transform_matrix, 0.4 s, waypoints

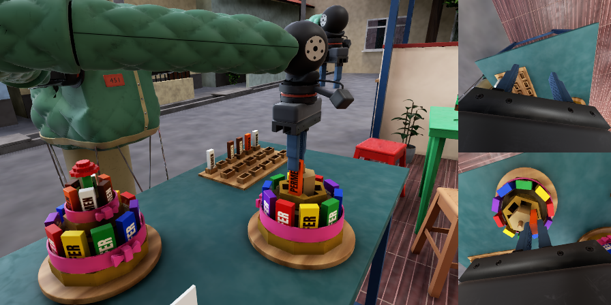R 862 -133 182, 0 1 -100, -4 -100 -1, 13. L 749 424 266, 0 0 -100, 85 -53 0, 62. Base. Camera 1057 -616 391, -56 76 -34, 81 58 -4
right matrix: 0.999 -0.044 -0.001 0.862 -0.044 -0.999 0.006 -0.133 -0.001 -0.006 -1.000 0.182; gripper: 0.013
left matrix: 0.533 0.846 0.001 0.749 0.846 -0.533 -0.002 0.424 -0.001 0.002 -1.000 0.266; gripper: 0.062
base: 0.000 0.000 0.000

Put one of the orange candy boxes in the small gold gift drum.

right matrix: 0.999 -0.041 -0.004 0.862 -0.041 -0.999 0.004 -0.133 -0.005 -0.004 -1.000 0.172; gripper: 0.009
left matrix: 0.540 0.841 0.003 0.748 0.841 -0.540 -0.002 0.423 0.000 0.004 -1.000 0.266
